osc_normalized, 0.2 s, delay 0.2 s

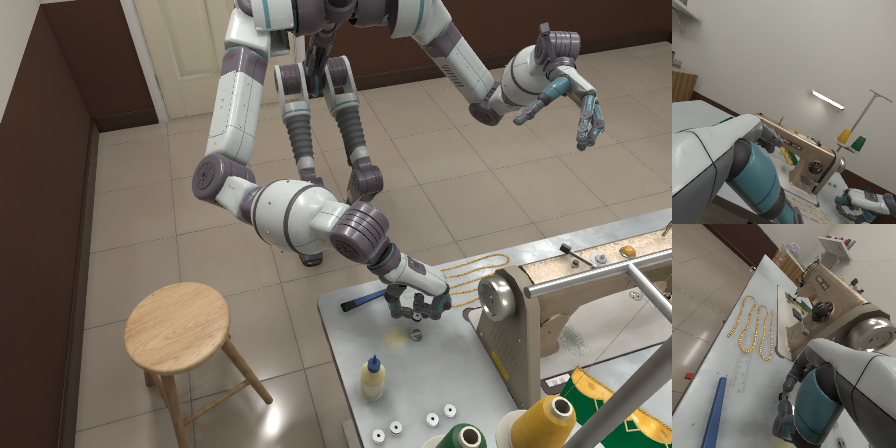R 915 -68 24, 23 -4 -97, 36 93 5, 6, tips 24 38 133, 27 73 135, 9 56 78. L 675 320 245, 45 -76 -46, -89 -44 -15, 119, tips 21 13 152, 30 -130 154, 6 -130 154. Camera 1367 -374 847, -66 20 -72, 29 96 0

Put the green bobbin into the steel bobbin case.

[0.001, 0.000, -0.033, -0.002, -0.006, 0.015, 1.00, 0.000, 0.000, 0.000, 0.000, 0.000, 0.000, 0.000, 0.000, 0.000, 0.000, 0.001, 0.000, 0.000, 0.000, 0.000, -1.00, 0.000, 0.000, 0.000, 0.000, 0.000, 0.000, 0.000, 0.000, 0.000]
